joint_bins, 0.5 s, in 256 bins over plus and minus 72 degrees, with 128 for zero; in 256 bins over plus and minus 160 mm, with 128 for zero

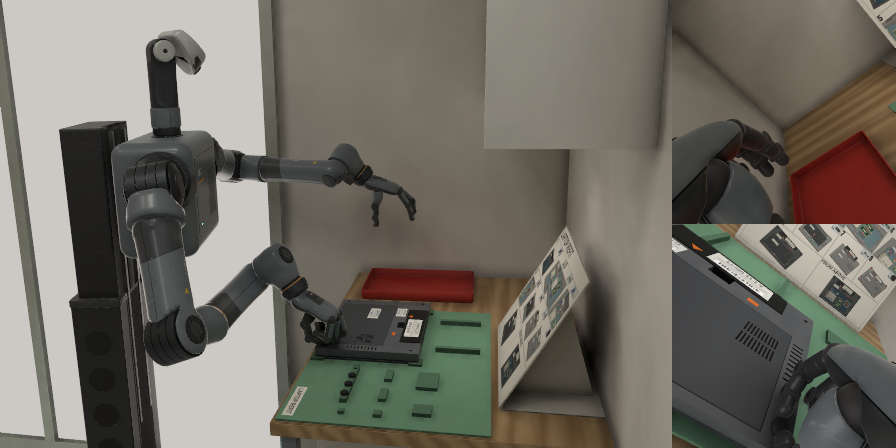R joints 9 36 -66 127 -14 -94 88, 386 -72 33, 0 2 -100, 96 -28 0, 4, tips 16 31 108, 25 57 109, 6 45 64, -13 42 57. L joints -1 77 -6 119 45 -52 39, 571 400 215, 19 6 -98, -98 1 -19, 85, tips 17 4 124, 28 -97 125, 6 -98 125, -17 -97 121. Torso joints 684. Base. Camera 453 -1560 666, -2 97 -23, 100 2 -3

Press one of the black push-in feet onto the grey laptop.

128 128 128 126 128 130 129 1 128 129 127 128 127 127 128 128 127 128 129 127 129 128 127 128 128 128 128 225 128 128 128 128 128 128 128 128 128 128 128 128 128 128 128 128
